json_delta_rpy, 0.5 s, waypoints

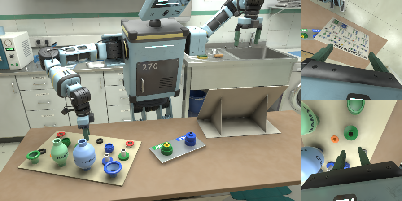R 345 -453 81, 0 1 -100, -99 13 0, 38. L 339 391 464, 0 0 -100, 0 100 0, 110. Base. Camera 1298 -424 700, -86 27 -43, 30 95 -1

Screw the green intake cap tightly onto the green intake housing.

{"right": {"position": {"x": -10.7, "y": -40.7, "z": -18.0}, "rotation": {"roll": -0.2, "pitch": -0.1, "yaw": 8.3}}, "left": {"position": {"x": 1.4, "y": 0.2, "z": -1.0}, "rotation": {"roll": -0.1, "pitch": -0.1, "yaw": 0.0}}, "base": {"forward": 0.4, "left": 0.5, "turn_left": 0.0}}
